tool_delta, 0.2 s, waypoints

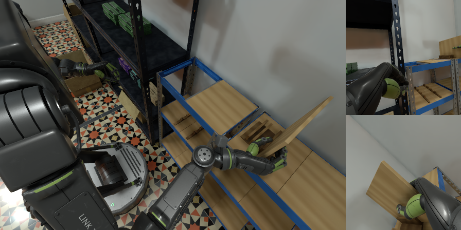R 329 418 186, 80 1 61, 60 -12 -79, 23, tips 15 28 124, 21 66 125, 4 66 125, -12 67 122, -28 68 109. L -247 541 569, 76 59 -27, -64 61 -47, 0, tips 14 -42 123, 21 -51 125, 4 -49 125, -12 -51 122, -28 -53 110. Base. Camera 828, 4 83 56, 100 -5 0

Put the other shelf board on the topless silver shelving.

R500504500499500500492t501507498i500495499m500497499r500499500l500499500 L500500500t500498499i499503499m500501500r500499500 B500500500
